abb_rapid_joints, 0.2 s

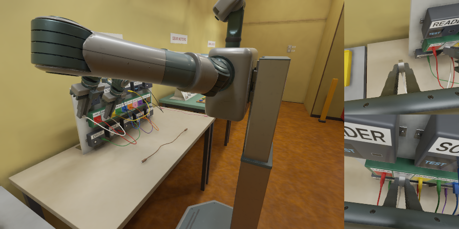R joints 96 -9 -106 79 -112 74 -85, 676 186 198, 50 0 -86, 0 -100 0, 17. L joints 121 65 -124 122 -109 63 -118, 617 376 280, 50 1 -87, 1 -100 0, 17. Torso joints 779. Base. Camera -108 846 564, 45 -82 -35, -88 -48 1
T_ROB_R: MoveAbsJ [96.2,-9.1,-106.3,79.3,-112.1,74.3,-85.2], vmax, fine, tool0;
T_ROB_R: g_MoveTo 16.7;
T_ROB_L: MoveAbsJ [121.4,64.8,-123.8,122.4,-108.8,62.9,-117.6], vmax, fine, tool0;
T_ROB_L: g_MoveTo 16.7;
Set_torso [778.7];
Set_base [0.0,0.0,0.0];

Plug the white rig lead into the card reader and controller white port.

T_ROB_R: MoveAbsJ [96.1,-9.2,-106.3,79.0,-112.0,74.3,-85.3], vmax, fine, tool0;
T_ROB_R: g_MoveTo 0.4;
T_ROB_L: MoveAbsJ [121.4,64.8,-123.8,122.3,-108.8,62.9,-117.6], vmax, fine, tool0;
T_ROB_L: g_MoveTo 0.5;
Set_base [-0.1,0.0,0.0];
